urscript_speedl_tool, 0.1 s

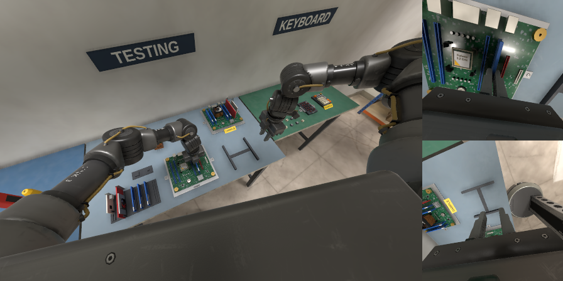R 252 546 382, 0 100 0, 33 0 -94, 28. L -93 757 347, 0 100 0, 92 0 40, 5. Base. Camera 814, 0 84 55, 100 0 0

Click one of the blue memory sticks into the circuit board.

speedl(in_tool([0.000, 0.000, 0.000, 0.00, 0.00, 0.00]), a=5) # right
rq_move(189) # right
speedl(in_tool([-0.009, -0.002, 0.026, 0.00, 0.00, 0.00]), a=5) # left
rq_move(254) # left
set_base([0.000, 0.000, 0.00])
